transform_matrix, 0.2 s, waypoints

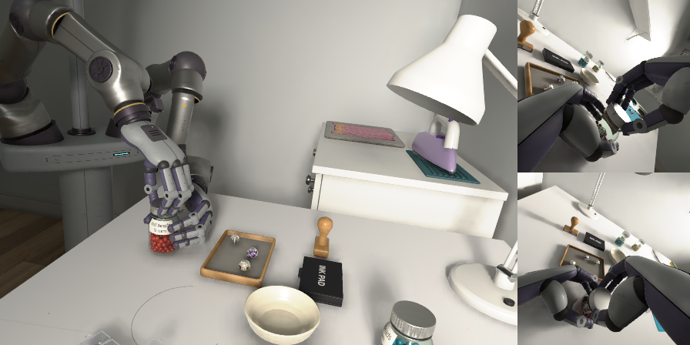R 722 -38 100, -1 0 -100, 95 32 -1, 40, tips 17 24 136, 25 80 138, 5 82 137, -14 77 133. L 725 -40 54, 30 -93 -20, -95 -31 2, 47, tips 18 -18 137, 25 -81 138, 5 -83 138, -15 -85 134. Camera 1306 -309 374, -73 61 -31, 62 78 9
right matrix: -0.318 0.948 -0.009 0.722 0.948 0.318 0.000 -0.038 0.002 -0.009 -1.000 0.100; gripper: 0.040; thumb: 0.017 0.024 0.136; index: 0.025 0.080 0.138; middle: 0.005 0.082 0.137; ring: -0.014 0.077 0.133
left matrix: 0.082 -0.950 0.302 0.725 -0.180 -0.312 -0.933 -0.040 0.980 0.023 -0.197 0.054; gripper: 0.047; thumb: 0.018 -0.018 0.137; index: 0.025 -0.081 0.138; middle: 0.005 -0.083 0.138; ring: -0.015 -0.085 0.134

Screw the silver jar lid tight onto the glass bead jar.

right matrix: -0.079 0.997 -0.002 0.724 0.997 0.079 -0.003 -0.037 -0.003 -0.002 -1.000 0.100; gripper: 0.025; thumb: 0.020 0.058 0.125; index: 0.023 0.058 0.132; middle: 0.005 0.070 0.134
left matrix: 0.082 -0.949 0.304 0.724 -0.182 -0.314 -0.932 -0.040 0.980 0.021 -0.198 0.053; gripper: 0.032; thumb: 0.016 -0.054 0.127; index: 0.024 -0.060 0.133; middle: 0.005 -0.069 0.134; ring: -0.014 -0.079 0.133
